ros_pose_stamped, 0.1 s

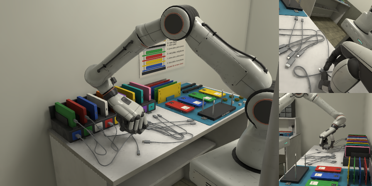R 545 167 26, 4 -4 -100, -80 -60 -1, 0, tips 26 52 155, 27 78 157, 9 64 89, -15 61 80, -31 59 72. Base. Camera -317 684 572, 79 -51 -34, -55 -84 -2
pose: {position: {x: 0.5449, y: 0.1670, z: 0.0256}, orientation: {x: 0.893, y: -0.449, z: 0.029, w: 0.010}}
gripper: {position: 0.0000}
thumb: {thumb_x: 0.0261, thumb_y: 0.0517, thumb_z: 0.1554}
index: {index_x: 0.0266, index_y: 0.0784, index_z: 0.1572}
middle: {middle_x: 0.0093, middle_y: 0.0639, middle_z: 0.0894}
ring: {ring_x: -0.0148, ring_y: 0.0609, ring_z: 0.0799}
little: {little_x: -0.0311, little_y: 0.0594, little_z: 0.0723}
base: {forward: 0.0000, left: 0.0000, turn_left: 0.000}

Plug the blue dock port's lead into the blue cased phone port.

pose: {position: {x: 0.5445, y: 0.1656, z: 0.0202}, orientation: {x: 0.886, y: -0.462, z: 0.032, w: 0.040}}
gripper: {position: 0.0004}
thumb: {thumb_x: 0.0303, thumb_y: 0.0807, thumb_z: 0.1371}
index: {index_x: 0.0318, index_y: 0.0530, index_z: 0.1384}
middle: {middle_x: 0.0092, middle_y: 0.0637, middle_z: 0.0894}
ring: {ring_x: -0.0151, ring_y: 0.0613, ring_z: 0.0796}
little: {little_x: -0.0303, little_y: 0.0591, little_z: 0.0727}
